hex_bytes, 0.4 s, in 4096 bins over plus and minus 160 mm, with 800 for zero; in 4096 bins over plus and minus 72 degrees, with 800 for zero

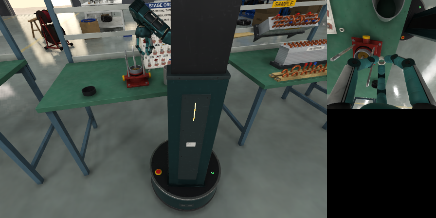R -114 325 967, 0 100 1, -17 1 -98, 16, tips 0 -16 152, 15 8 152, -13 8 152. Base. Camera 1328, -2 62 79, 100 3 0

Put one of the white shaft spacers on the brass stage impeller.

45C6085BA7FB7F4649FE6800800800800800800800800800800800800
